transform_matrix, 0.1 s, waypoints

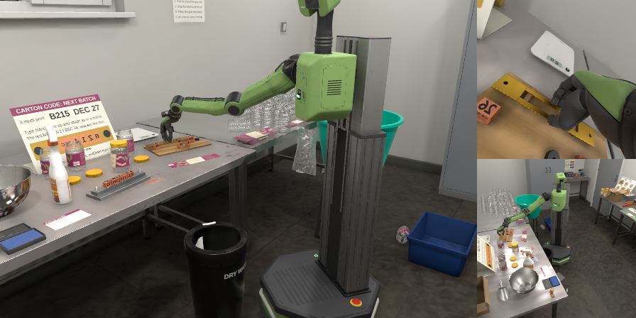R 571 -620 34, -2 -2 -100, 38 -93 1, 22, tips 15 29 124, 23 65 125, 7 67 125, -10 40 61. Base. Camera 771 1370 614, -26 -91 -33, -96 28 -1
matrix: 0.927 0.375 -0.020 0.571 0.375 -0.927 -0.015 -0.620 -0.024 0.007 -1.000 0.034; gripper: 0.022; thumb: 0.015 0.029 0.124; index: 0.023 0.065 0.125; middle: 0.007 0.067 0.125; ring: -0.010 0.040 0.061
base: 0.000 0.000 0.000

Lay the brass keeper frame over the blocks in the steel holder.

matrix: 0.926 0.376 -0.021 0.572 0.376 -0.927 -0.014 -0.619 -0.025 0.005 -1.000 0.035; gripper: 0.007; thumb: 0.016 0.043 0.120; index: 0.022 0.060 0.124; middle: 0.005 0.059 0.122; ring: -0.010 0.041 0.058
base: 0.000 0.000 -0.001
